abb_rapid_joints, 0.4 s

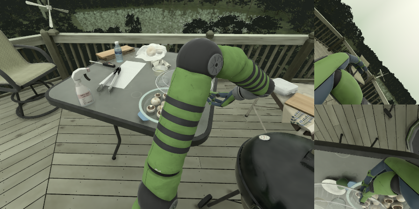R joints 110 3 -19 103 58 83 58, -17 -765 1083, 89 -44 -12, -8 11 -99, 0, tips 15 34 146, 24 48 144, 5 50 144. L joints -30 -17 -15 132 -59 -25 116, 491 82 1318, 24 -97 -2, -96 -24 -12, 118, tips 15 27 141, 23 -110 144, 6 -110 144. Torso joints 392. Camera 1 -81 1517, 28 -72 -63, -93 -36 0
T_ROB_R: MoveAbsJ [110.2,3.0,-18.5,103.5,58.2,82.6,58.1], vmax, fine, tool0;
T_ROB_R: g_MoveTo 0.2;
T_ROB_R: Set_thumb [14.5,33.6,146.2];
T_ROB_R: Set_index [23.6,47.8,144.1];
T_ROB_R: Set_middle [5.5,49.9,143.6];
T_ROB_L: MoveAbsJ [-30.0,-16.7,-15.1,131.7,-59.2,-25.5,116.4], vmax, fine, tool0;
T_ROB_L: g_MoveTo 118.1;
T_ROB_L: Set_thumb [15.1,27.5,140.9];
T_ROB_L: Set_index [23.2,-110.2,143.8];
T_ROB_L: Set_middle [6.1,-110.3,143.7];
Set_torso [392.4];

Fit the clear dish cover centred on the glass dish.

T_ROB_R: MoveAbsJ [109.8,-5.5,-20.1,116.7,53.4,82.5,51.9], vmax, fine, tool0;
T_ROB_R: g_MoveTo 0.0;
T_ROB_R: Set_thumb [18.1,57.6,142.7];
T_ROB_R: Set_index [19.6,30.8,136.1];
T_ROB_R: Set_middle [5.5,41.9,140.6];
T_ROB_L: MoveAbsJ [-30.0,-16.7,-15.1,131.7,-59.3,-25.5,116.4], vmax, fine, tool0;
